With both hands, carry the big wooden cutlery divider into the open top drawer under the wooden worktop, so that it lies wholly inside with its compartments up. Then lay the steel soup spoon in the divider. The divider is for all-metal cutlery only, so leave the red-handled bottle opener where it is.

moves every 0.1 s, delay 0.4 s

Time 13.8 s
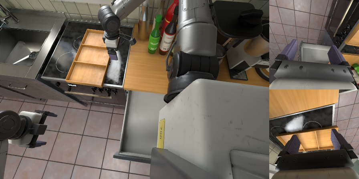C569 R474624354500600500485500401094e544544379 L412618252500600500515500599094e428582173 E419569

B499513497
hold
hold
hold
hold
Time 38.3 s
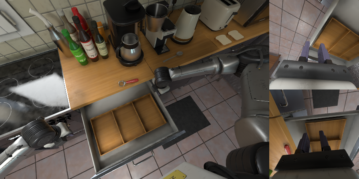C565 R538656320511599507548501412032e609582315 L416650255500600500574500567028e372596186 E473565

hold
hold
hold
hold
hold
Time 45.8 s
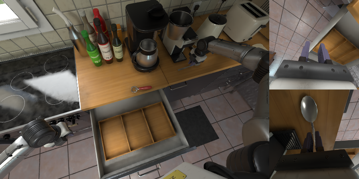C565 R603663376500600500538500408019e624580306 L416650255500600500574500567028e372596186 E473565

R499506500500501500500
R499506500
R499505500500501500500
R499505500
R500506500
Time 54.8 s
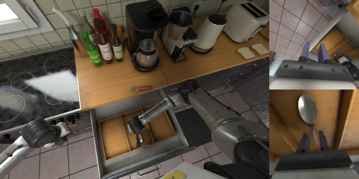C565 R502696268500600500405500470030e571627306 L416650255500600500574500567028e372596186 E473565

R501457500e498484511
R501461499e497485510
R500465499e496486509
R500470500e496487507
R500476500e496490506
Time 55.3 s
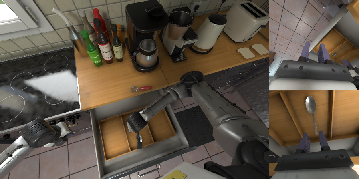C565 R503672268500600500405500470030e571617313 L416650255500600500574500567028e372596186 E473565

R500486499
hold
R500500500
hold
hold
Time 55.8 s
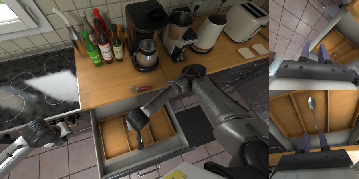C565 R503657268500600500405500470030e569611316 L416650255500600500574500567028e372596186 E473565

hold
hold
hold
hold
hold
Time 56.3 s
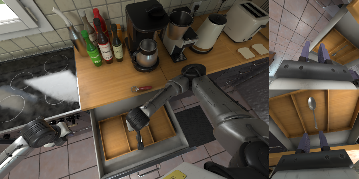C565 R503657268500600500405500470030e569611316 L416650255500600500574500567028e372596186 E473565

hold
hold
hold
hold
hold
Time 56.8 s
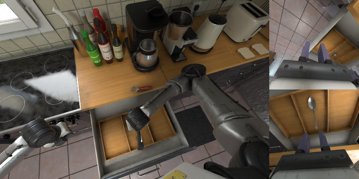C565 R503657268500600500405500470030e569611316 L416650255500600500574500567028e372596186 E473565

hold
hold
hold
hold
hold
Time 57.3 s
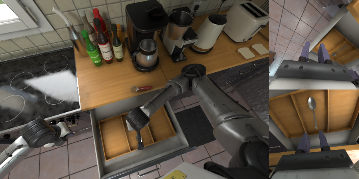C565 R503657268500600500405500470030e569611316 L416650255500600500574500567028e372596186 E473565

hold
hold
hold
hold
hold
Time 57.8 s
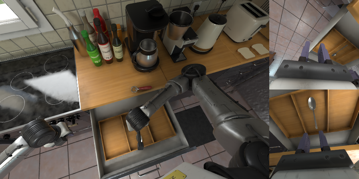C565 R503657268500600500405500470030e569611316 L416650255500600500574500567028e372596186 E473565

done
